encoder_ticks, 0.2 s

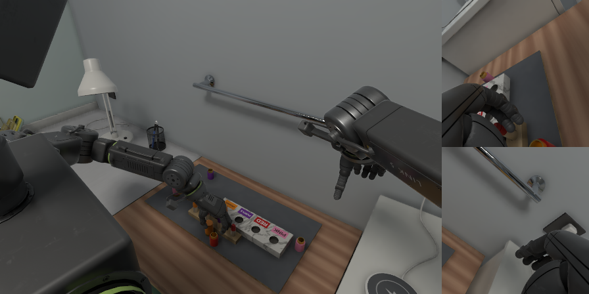R joints 120 49 -110 112 -104 69 -113, 541 -174 1133, 0 0 -100, 100 0 0, 81, tips 13 -10 103, 18 89 104, 3 90 105, -11 90 102, -24 88 86. L joints 50 53 -77 115 59 -45 2, 436 110 858, 1 0 -100, -51 86 0, 39, tips 12 -13 104, 20 -65 105, 6 -65 105, -8 -34 55, -18 -33 50. Torso joints 757. Base. Camera 79 -296 1478, 58 61 -54, 72 -70 -1
3415,2601,799,3319,862,2832,759,81,13,-10,103,18,89,104,3,90,105,-11,90,102,-24,88,86,2615,2650,1175,3355,2714,1534,2075,39,12,-13,104,20,-65,105,6,-65,105,-8,-34,55,-18,-33,50,757,0,0,2048

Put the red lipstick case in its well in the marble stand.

3415,2601,799,3320,862,2832,759,81,13,-10,103,18,89,104,3,90,105,-11,90,102,-24,88,86,2615,2649,1173,3354,2715,1534,2070,39,12,-13,104,20,-64,105,6,-65,105,-8,-34,55,-17,-32,50,757,0,0,2048
